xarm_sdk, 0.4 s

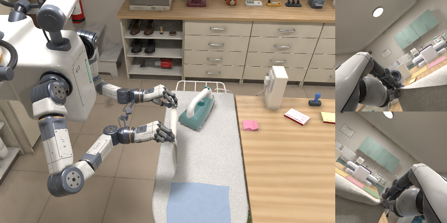R 434 -103 1098, 81 6 -58, 58 5 82, 0, tips 13 38 125, 24 49 125, 6 49 126, -10 43 56, -22 42 51. L 431 97 1099, 80 5 -60, -60 -5 -80, 0, tips 16 -36 125, 24 -48 125, 7 -49 126, -10 -43 56, -22 -42 51. Camera 507 -838 1875, -9 75 -66, 100 10 -2
right.set_servo_cartesian([433.6, -103.4, 1098.0, 125.4, 0.3, 94.3])
right.set_gripper_position(0)
right.move_thumb(13.3, 38.2, 125.3)
right.move_index(23.7, 49.2, 125.4)
right.move_middle(6.0, 49.3, 126.1)
right.move_ring(-10.1, 42.9, 56.0)
right.move_little(-22.1, 41.9, 50.8)
left.set_servo_cartesian([430.5, 97.5, 1098.8, -126.9, -0.5, -85.8])
left.set_gripper_position(0)
left.move_thumb(15.7, -35.9, 125.4)
left.move_index(24.5, -47.7, 124.9)
left.move_middle(6.9, -48.7, 126.2)
left.move_ring(-10.3, -43.2, 56.1)
left.move_little(-22.0, -42.1, 50.8)

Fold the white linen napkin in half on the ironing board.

right.set_servo_cartesian([482.2, -103.9, 1066.8, 127.2, 0.4, 94.3])
right.move_thumb(16.3, 54.9, 119.7)
right.move_index(22.0, 42.8, 123.0)
right.move_middle(5.6, 41.9, 122.3)
right.move_ring(-10.3, 43.2, 55.9)
right.move_little(-21.6, 41.8, 51.0)
left.set_servo_cartesian([478.2, 97.8, 1067.5, -128.4, -0.5, -84.8])
left.move_thumb(16.5, -52.3, 119.8)
left.move_index(22.0, -42.3, 122.9)
left.move_middle(5.9, -40.3, 122.2)
left.move_ring(-10.4, -43.4, 56.0)
left.move_little(-21.4, -41.3, 51.1)
